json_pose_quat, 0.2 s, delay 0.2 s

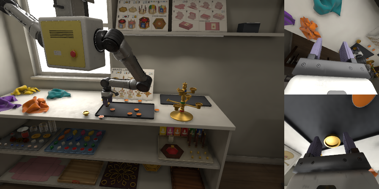R 271 -30 40, 0 0 -100, -100 0 0, 62. L 290 460 382, 0 0 -100, 60 -80 0, 52. Base. Camera -802 -692 570, 89 30 -35, 32 -95 1
{"right": {"position": [0.271, -0.030, 0.040], "rotation": [0.002, 0.705, -0.709, 0.001], "gripper": 0.062}, "left": {"position": [0.290, 0.460, 0.382], "rotation": [0.000, -0.948, -0.319, -0.002], "gripper": 0.052}, "base": [0.000, 0.000, 0.000]}

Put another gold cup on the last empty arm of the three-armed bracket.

{"right": {"position": [0.272, -0.030, 0.033], "rotation": [0.001, 0.706, -0.709, 0.001], "gripper": 0.042}}
